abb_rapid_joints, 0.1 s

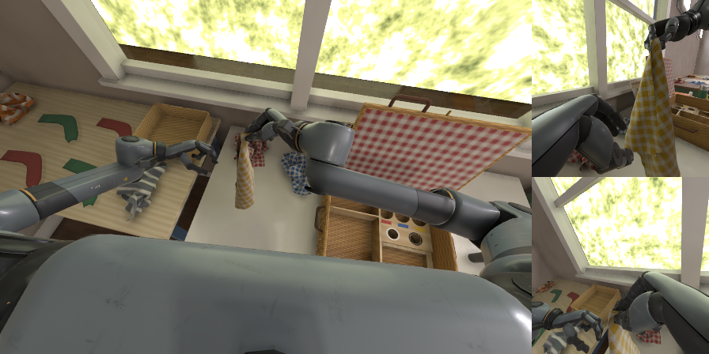R joints 31 50 -62 135 15 -46 106, 433 82 1195, -9 77 -63, 99 12 0, 0, tips 15 46 122, 24 52 125, 6 47 123, -14 43 56. L joints 5 72 -46 91 -23 46 105, 429 232 1027, -22 -65 -73, -79 56 -25, 31, tips 17 -23 124, 26 -70 124, 6 -70 124, -13 -40 66. Torso joints 866. Base. Head 6 63. Camera 113 7 1601, 45 5 -89, 10 -99 0
T_ROB_R: MoveAbsJ [31.4,49.9,-61.8,135.3,14.7,-45.6,106.1], vmax, fine, tool0;
T_ROB_R: g_MoveTo 0.0;
T_ROB_R: Set_thumb [15.3,45.9,122.3];
T_ROB_R: Set_index [23.9,52.0,125.4];
T_ROB_R: Set_middle [5.6,46.7,123.4];
T_ROB_R: Set_ring [-13.5,42.7,56.4];
T_ROB_L: MoveAbsJ [4.8,72.4,-45.6,90.8,-23.2,45.7,105.4], vmax, fine, tool0;
T_ROB_L: g_MoveTo 30.7;
T_ROB_L: Set_thumb [16.5,-23.2,123.7];
T_ROB_L: Set_index [25.7,-70.4,124.3];
T_ROB_L: Set_middle [5.6,-70.4,124.3];
T_ROB_L: Set_ring [-13.1,-40.5,66.4];
Set_torso [866.4];
Set_base [0.0,0.0,0.0];
Set_head [5.8,62.9];

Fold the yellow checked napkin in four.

T_ROB_R: MoveAbsJ [32.7,50.2,-62.0,136.0,15.3,-46.4,106.8], vmax, fine, tool0;
T_ROB_R: Set_thumb [21.9,76.0,105.6];
T_ROB_R: Set_index [22.0,30.6,115.6];
T_ROB_R: Set_middle [5.6,33.4,114.6];
T_ROB_R: Set_ring [-13.3,42.0,57.1];
T_ROB_L: MoveAbsJ [4.3,73.5,-47.3,91.1,-22.5,42.2,110.6], vmax, fine, tool0;
T_ROB_L: g_MoveTo 30.5;
T_ROB_L: Set_thumb [16.6,-23.0,123.7];
T_ROB_L: Set_index [25.4,-70.5,124.3];
T_ROB_L: Set_middle [5.6,-70.4,124.2];
T_ROB_L: Set_ring [-13.5,-40.5,66.0];
